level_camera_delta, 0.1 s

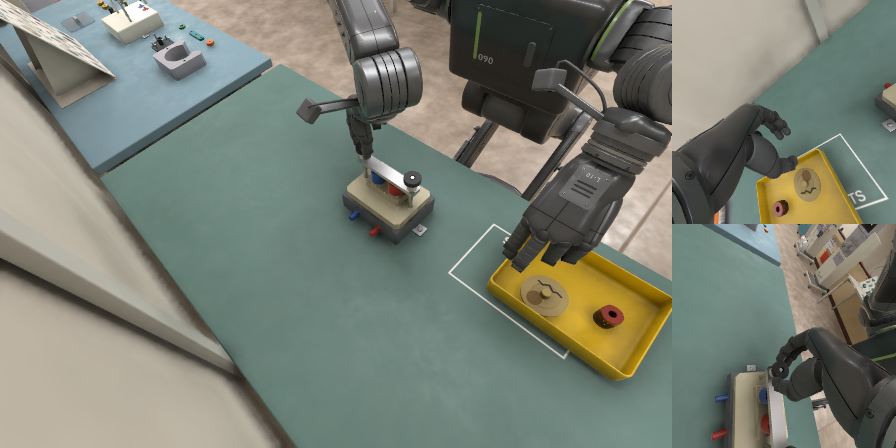R -7 460 476, 0 100 0, -21 0 98, 23, tips 15 27 124, 24 65 125, 7 65 125, -10 42 56, -22 41 51. L 208 439 236, 0 100 0, 72 0 69, 34, tips 15 -22 125, 23 -71 126, 7 -72 126, -10 -40 66, -21 -39 59. Base. Camera 606, -11 83 55, 99 13 0

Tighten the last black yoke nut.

R500500500499554501485t501509498i499495499m500493497r499501500l500500500 L500500500500500500501t500500500i500500500m500500500r500500500l500500499 B500500500
